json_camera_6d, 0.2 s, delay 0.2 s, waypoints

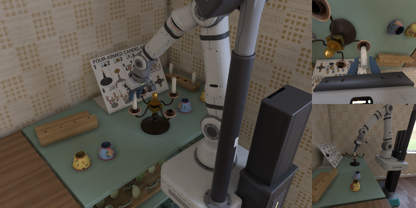R -98 -33 1307, -23 63 74, -73 38 -56, 32. Base. Camera 928, -1 -83 -56
{"arm": {"position": [-0.098, -0.033, 1.307], "rotation": [0.639, 0.672, -0.374, -0.733, 0.384, -0.562], "gripper": 0.032}, "base": [0.000, 0.000, 0.000]}

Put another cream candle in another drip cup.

{"arm": {"position": [-0.095, -0.041, 1.297], "rotation": [0.637, 0.673, -0.376, -0.736, 0.384, -0.558], "gripper": 0.033}, "base": [0.000, 0.000, 0.000]}
